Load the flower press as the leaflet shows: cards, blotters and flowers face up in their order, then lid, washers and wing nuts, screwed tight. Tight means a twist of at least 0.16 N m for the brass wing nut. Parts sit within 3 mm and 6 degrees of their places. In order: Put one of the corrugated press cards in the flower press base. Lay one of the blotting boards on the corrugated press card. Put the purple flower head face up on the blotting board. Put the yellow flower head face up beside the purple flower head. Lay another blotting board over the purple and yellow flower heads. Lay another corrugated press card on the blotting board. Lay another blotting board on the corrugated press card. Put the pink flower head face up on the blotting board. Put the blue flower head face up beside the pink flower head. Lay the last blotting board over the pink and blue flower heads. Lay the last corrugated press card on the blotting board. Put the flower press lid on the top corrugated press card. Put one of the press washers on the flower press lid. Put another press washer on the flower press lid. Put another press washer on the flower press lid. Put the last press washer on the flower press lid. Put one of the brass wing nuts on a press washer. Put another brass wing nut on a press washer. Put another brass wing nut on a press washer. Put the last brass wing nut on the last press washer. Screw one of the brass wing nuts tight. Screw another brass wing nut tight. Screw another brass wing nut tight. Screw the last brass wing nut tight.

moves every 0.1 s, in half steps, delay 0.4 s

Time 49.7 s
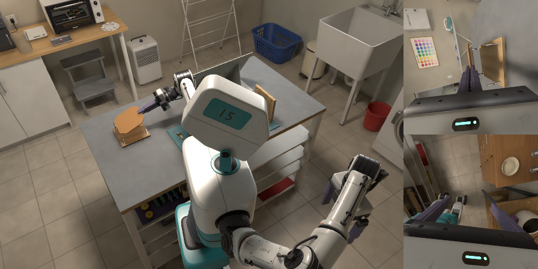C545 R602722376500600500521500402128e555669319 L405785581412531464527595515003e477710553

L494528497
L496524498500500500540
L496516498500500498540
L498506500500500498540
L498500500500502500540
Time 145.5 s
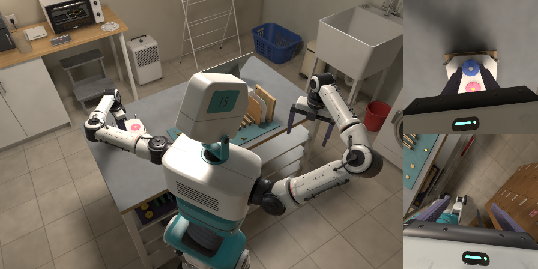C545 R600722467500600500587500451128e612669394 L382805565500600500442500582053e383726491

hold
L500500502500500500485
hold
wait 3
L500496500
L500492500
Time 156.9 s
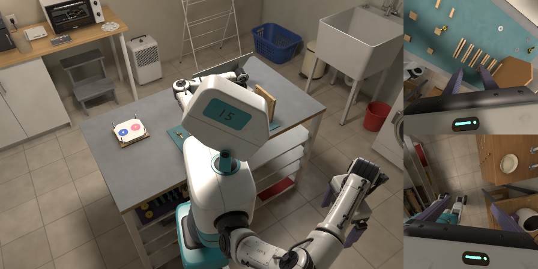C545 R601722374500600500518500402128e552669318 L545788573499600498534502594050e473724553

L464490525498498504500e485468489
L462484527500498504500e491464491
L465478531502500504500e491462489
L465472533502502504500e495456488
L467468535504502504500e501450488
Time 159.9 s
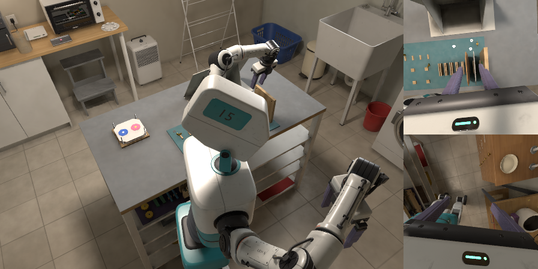C545 R601722374500600500518500402128e552669318 L571753596486596524584499555050e520675538

hold
hold
hold
hold
L498500500
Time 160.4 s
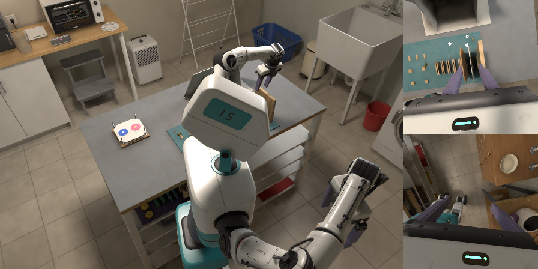C545 R601722374500600500518500402128e552669318 L576755593486596524587500550050e524676537

hold
L498500500
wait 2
L500524500500500502474e499512510
L500546502e496522520
L498550502e492526525
L500538500e490524521
L500522500e493516513
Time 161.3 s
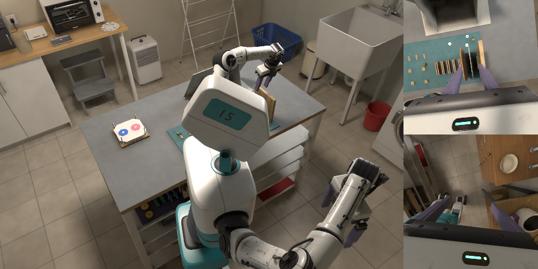C545 R601722374500600500518500402128e552669318 L576755593487596524587500550050e523676537

hold
hold
hold
hold
hold
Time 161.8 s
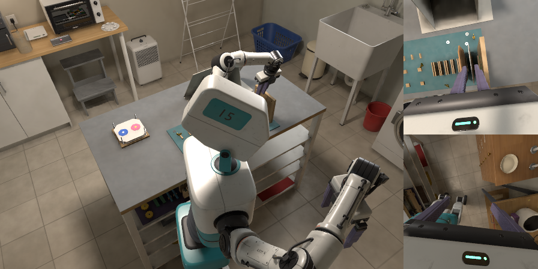C545 R601722374500600500518500402128e552669318 L576765594486596524587501550024e522682542

hold
L496520504
L495542510
L493548513
L495540510500500498500
L495526507
L496514504502500500476
L500506502
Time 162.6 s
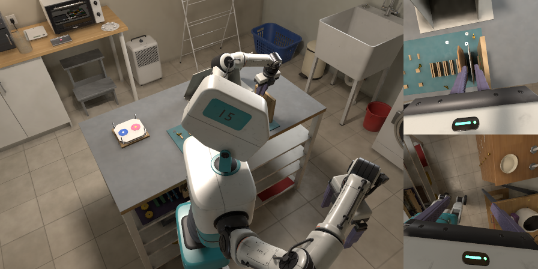C545 R601722373500600500518500402128e552669318 L575770595486596524587501550024e522684544

L502502500500500500500
hold
L500496500
L500474500
L500444500
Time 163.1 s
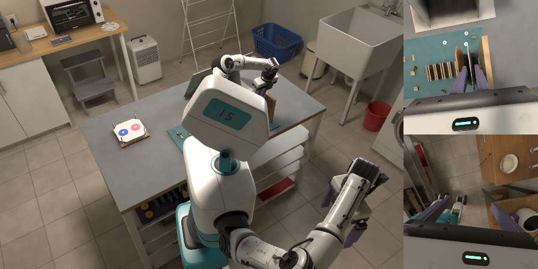C545 R601722374500600500518500402128e552669318 L574776597486596524587500550016e522686545

L500412500
L500390500
L500382498
L498380498
L492386499e503482486
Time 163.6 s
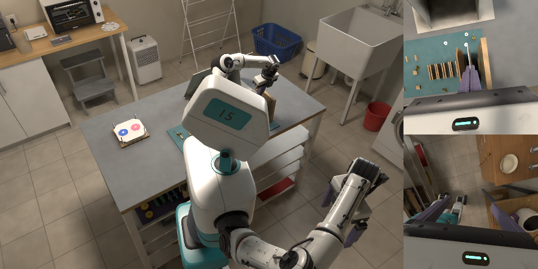C545 R601722374500600500518500402128e552669318 L574771597486596524587500550001e521684544

L480400498499500506500e505490490
L439450495493500515500
L401500493490500525500
L379526491489500529500
L375532489489500529500e442498507
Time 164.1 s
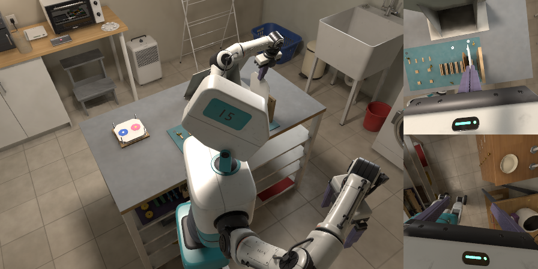C545 R601722373500600500518500402128e552669318 L574739596487596524587499550001e520677539

L372534487487500529500e446498505
L372534487487500531500
L375534489487500531500
L377534489485500529500
L376534487485500529500
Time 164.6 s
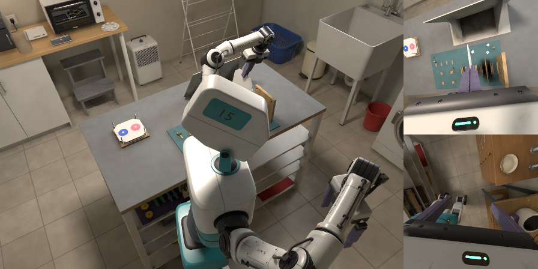C545 R601722374500600500518500402128e552669318 L548736594468593516585521549001e509676540

L374534487487498529500
L376534487486498527500e466502497
L379534489484500527500
L379534489486500525500
L379536489486498523500
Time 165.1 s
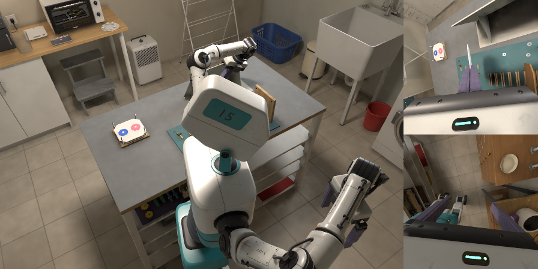C545 R601722374500600500518500402128e552669318 L515745591444583505576548544001e494678541

L379534489488498521500
L381534490488500521500
L381536490490500519500
L381538488489498517500
L383538488489498517500
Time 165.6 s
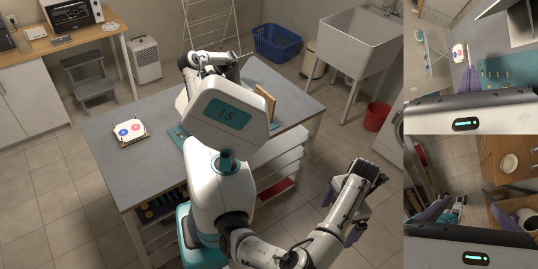C545 R601722374500600500518500402128e552669318 L482754587427568494561570537001e485679540

L383538490490498519500
L383538490489498517500
L383538490487500517500
L383538490487500517500
L385538490489498517500
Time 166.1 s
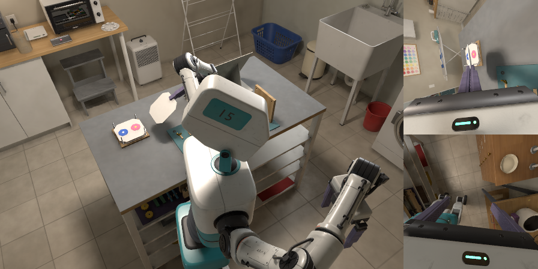C545 R601722374500600500518500402128e552669318 L450764584417553486548583529001e481681541

L389538492489498515500
L401540493491500515500
L439542495495500508500
L476538498
L494524501500502502500
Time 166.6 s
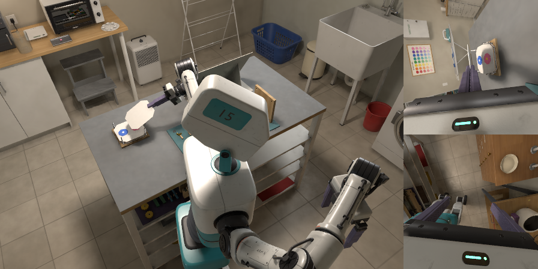C545 R601722374500600500518500402128e552669318 L418774581410537478533592520001e480691547

hold
hold
hold
hold
hold
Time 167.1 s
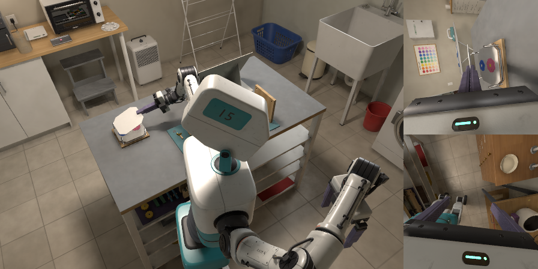C545 R601722374500600500518500402128e552669318 L404784580408530476526595516001e482704553

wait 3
L495514494
L493528491
L493532491
L495530494
L496528496
L496524498500498498540
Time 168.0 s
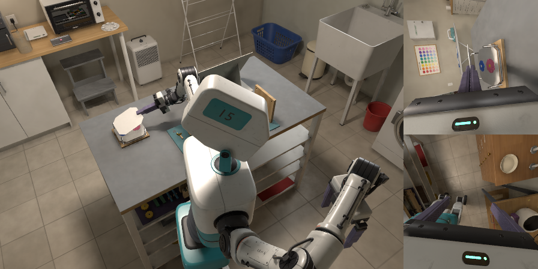C545 R601722373500600500518500402128e552669318 L404785580407530477526595516001e482705553

L498514500500498498540
L500504500500500500540
L500500500500502500540
L500500500500500500525
L500500500500500500500
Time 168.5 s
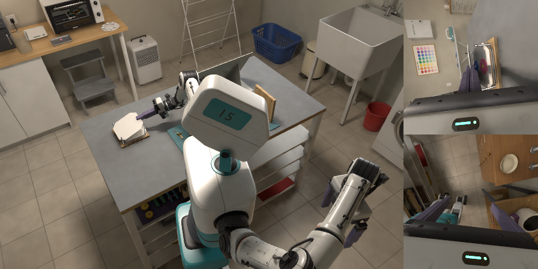C545 R601722374500600500518500402128e552669318 L402793578408530476527595516001e483711555

hold
hold
hold
hold
hold
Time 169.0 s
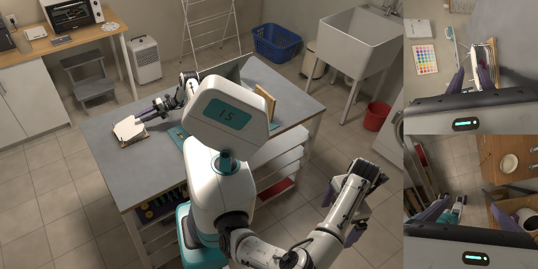C545 R601722374500600500518500402128e552669318 L402793578408530476527595516041e483712555

hold
L511500507
L523498514
L530498517
L528494518
L521472512502500498500e485476491
L515446507504500496496e480446482
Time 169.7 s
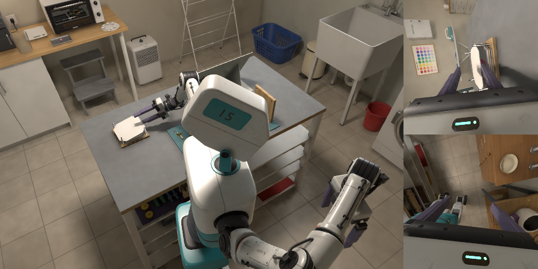C545 R601722374500600500518500402128e552669318 L403793579408530476527595516062e483712555

L524424502505502492500
L544414502509502487482
L579438503513502483500
L607472503514502481487
L621490503514502479500e494462476
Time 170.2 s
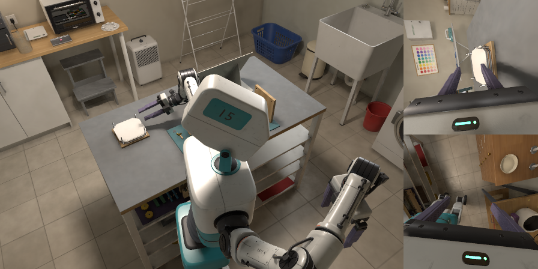C545 R601722374500600500518500402128e552669318 L409787583408532477529594517062e481706553

L625492505514502479494e492474481
L625492505514502479500
L627494503514500477500
L627494503512500477500
L627494505512500477500
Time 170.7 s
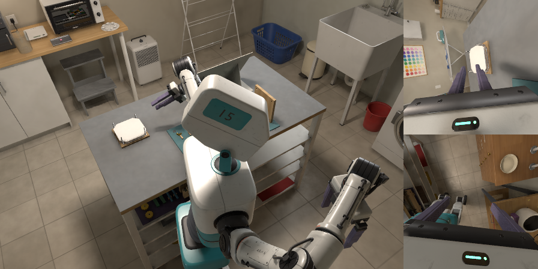C545 R601722374500600500518500402128e552669318 L432773584414549484544586527030e478686544

L627494505514500477500
L629494503514500475500
L629494503512500475500
L629494505512500475500
L629494505512500475500
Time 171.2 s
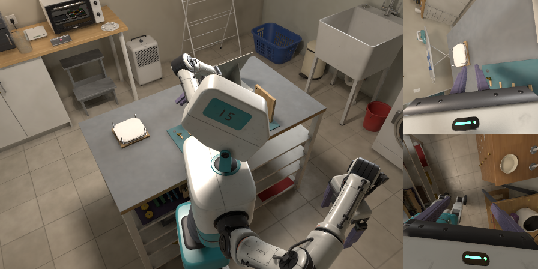C545 R601722374500600500518500402128e552669318 L466771585426567494561571536024e479682541

L629492505512500475500
L629492505512500475500
L629492505512500475500
L629492505512500475500
L631492504512498473500
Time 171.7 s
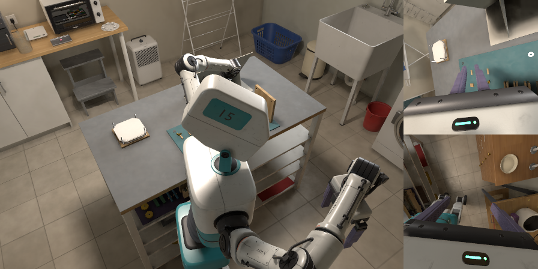C545 R601722374500600500518500402128e552669318 L501768587442582504575550543024e483684544

L631490504510498473500
L629490505510500473500
L627492505510500473500
L617492506510500473500
L581506505508500477500
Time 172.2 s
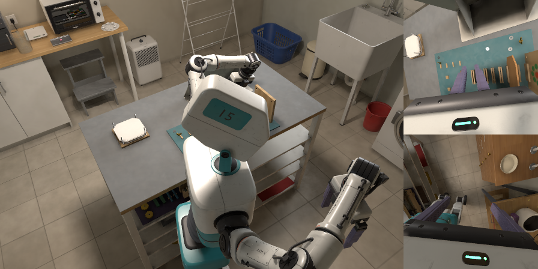C545 R601722374500600500518500402128e552669318 L536765588462591514583527548024e494689549

L542518502507500483500
L516516503503500490500
hold
hold
hold
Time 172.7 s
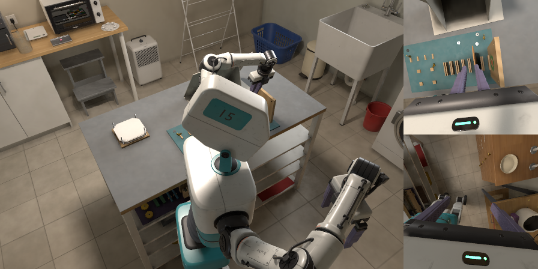C545 R601722373500600500518500402128e552669318 L566763589482596522587505550024e508689549

hold
hold
hold
L496522504
L493544511500498500500
L493552513
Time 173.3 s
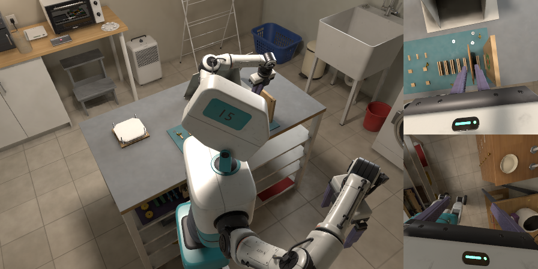C545 R601722374500600500518500402128e552669318 L568765589486596524587500550024e507689550

L495544510
L497528506502500498500
L498514504502500498476
hold
hold
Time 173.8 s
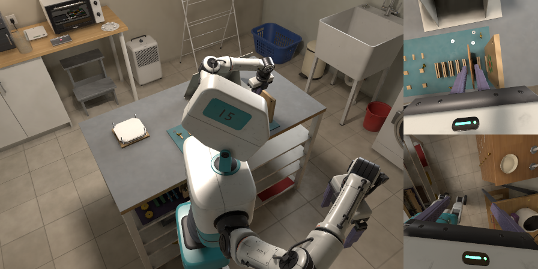C545 R601722374500600500518500402128e552669318 L567773591486596523586500550024e507692551

L500502500
hold
hold
L500496500
L500472500
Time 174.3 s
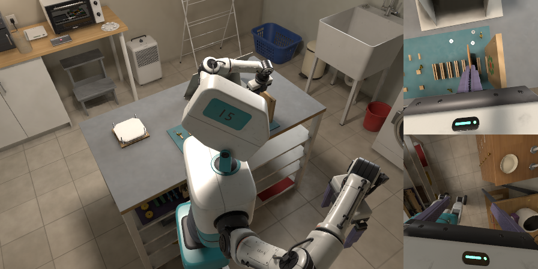C545 R601722374500600500518500402128e552669318 L566776592487596524586499550003e506694552

L496446500500500502500
L472434496497500508500
L439440495493500515500
L403466493490500523500
L375492491487500531500
L365504490485500533500
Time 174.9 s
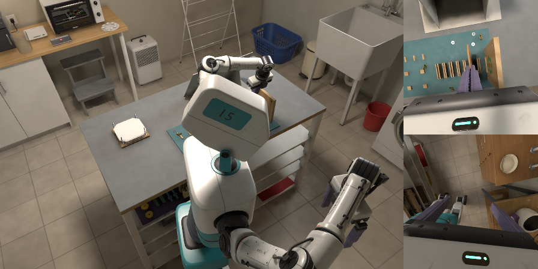C545 R601722374500600500518500402128e552669318 L566769592486596524586500550003e506692551

L365506490485500533500
L365506490485500535500
L365506490485500535500e470478483
L364506488485500533500e484460473
L364506488483498534500e488464475
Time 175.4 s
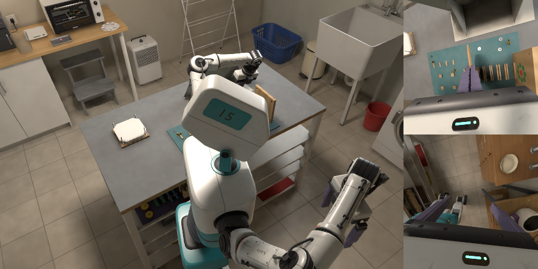C545 R601722374500600500518500402128e552669318 L536763590464592513584526548003e494691550

L365508490483498532500e486480483
L367512492485500529500
L369512492484500527500
L371512489486498525500
L371514489486498523500
